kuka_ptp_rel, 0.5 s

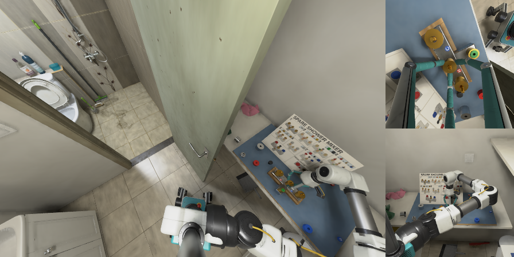R joints 77 110 -76 101 -85 88 97, 301 -600 938, 0 0 -100, 27 96 0, 31, tips 0 -22 198, 19 11 198, -19 12 198. Torso joints 322. Base. Camera 90 -2 1831, 50 8 -86, 15 -99 -1

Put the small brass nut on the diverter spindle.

PTP_REL {A1 -1.97, A2 0.06, A3 1.45, A4 -0.18, A5 0.55, A6 -0.43, A7 51.30}
GRIP(33.9)
SET_thumb({thumb_x 0.0, thumb_y -19.3, thumb_z 5.2})
SET_index({index_x 29.3, index_y 14.6, index_z 11.2})
SET_middle({middle_x -26.8, middle_y 16.1, middle_z 10.9})
SET_torso({t1 -1.2})
